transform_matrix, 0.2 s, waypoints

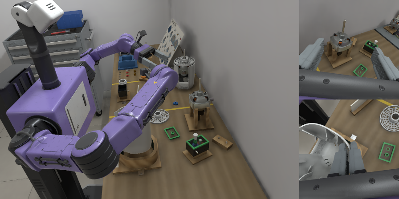R 390 16 228, -44 36 -82, 64 77 -1, 9. L 447 275 304, 82 -47 -32, -49 -87 3, 94. Base. Camera 522 -729 763, -12 83 -55, 99 8 -9
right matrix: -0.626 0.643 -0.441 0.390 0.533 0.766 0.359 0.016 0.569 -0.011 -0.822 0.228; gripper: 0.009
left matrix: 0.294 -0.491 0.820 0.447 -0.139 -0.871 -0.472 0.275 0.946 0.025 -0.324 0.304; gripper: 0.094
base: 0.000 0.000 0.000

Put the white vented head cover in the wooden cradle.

right matrix: -0.622 0.643 -0.448 0.391 0.539 0.766 0.350 0.022 0.568 -0.024 -0.823 0.217; gripper: 0.000
